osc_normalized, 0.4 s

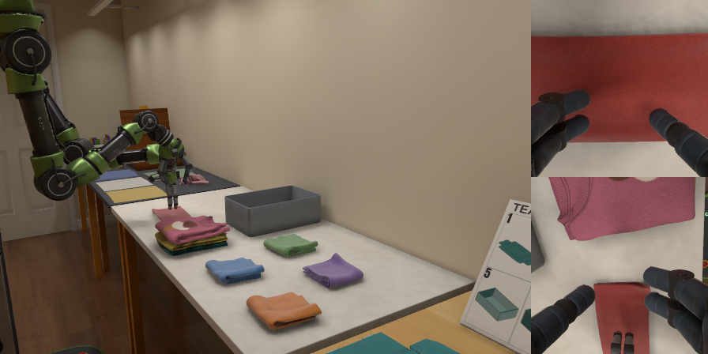R 515 -153 202, 11 0 -99, -99 4 -11, 39, tips 0 -29 145, 12 28 147, -12 28 147. L 553 69 62, 2 1 -100, 17 99 1, 48, tips 0 33 145, 12 -32 146, -12 -32 147. Base. Camera 57 -1664 538, 47 86 -21, 88 -48 -3

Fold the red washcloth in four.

[0.000, 0.000, 0.000, 0.000, 0.000, 0.000, 0.38, 0.000, 0.000, 0.000, 0.000, 0.000, 0.000, 0.000, 0.000, 0.000, 0.001, -0.038, -0.156, -0.018, 0.023, 0.094, 0.24, 0.000, 0.000, 0.000, 0.000, 0.000, 0.000, 0.000, 0.000, 0.000, 0.000, 0.000, 0.000]
